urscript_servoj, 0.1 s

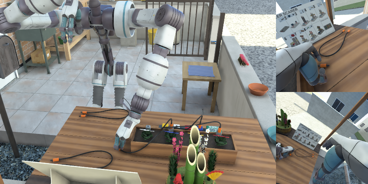R joints 120 21 -63 112 70 -114 81, 598 69 566, 1 0 -100, 100 0 1, 119, tips 21 -14 152, 30 130 154, 6 130 155. L joints -49 141 16 98 150 12 -12, 731 302 26, -2 -22 -97, -99 16 -1, 17, tips 24 -32 133, 25 -85 135, 9 -54 93. Torso joints 499. Camera 1709 598 926, -85 -17 -50, -19 98 -2
servoj([2.0874, 0.3615, -1.0990, 1.9564, 1.2201, -1.9831, 1.4080]) # right
rq_move(0) # right
set_thumb([0.021, -0.014, 0.152]) # right
set_index([0.030, 0.130, 0.154]) # right
set_middle([0.006, 0.130, 0.155]) # right
servoj([-0.8480, 2.4636, 0.2876, 1.7113, 2.6249, 0.2014, -0.2013]) # left
rq_move(218) # left
set_thumb([0.024, -0.032, 0.133]) # left
set_index([0.025, -0.085, 0.135]) # left
set_middle([0.009, -0.054, 0.093]) # left
set_torso([0.499])

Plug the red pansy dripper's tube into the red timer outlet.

servoj([-0.8563, 2.4757, 0.2839, 1.7022, 2.6386, 0.2129, -0.1912]) # left
set_thumb([0.024, -0.031, 0.133]) # left
set_index([0.025, -0.086, 0.134]) # left
